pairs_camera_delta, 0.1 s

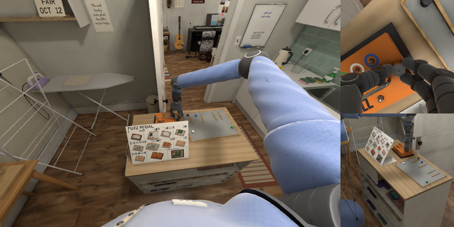R 52 32 1048, 1 69 73, 82 41 -39, 13, tips 0 -18 175, 15 18 177, -15 16 177. Base. Camera 867, 0 -68 -73

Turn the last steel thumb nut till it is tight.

position x=+1 y=+0 z=+1 rotation rx=+0.3 ry=+17.3 rz=+18.8 grip=-13 thumb thumb_x=+0 thumb_y=+13 thumb_z=-5 index index_x=+0 index_y=-12 index_z=-5 middle middle_x=+0 middle_y=-12 middle_z=-5 | base forward=+0 left=+0 turn_left=+0.0
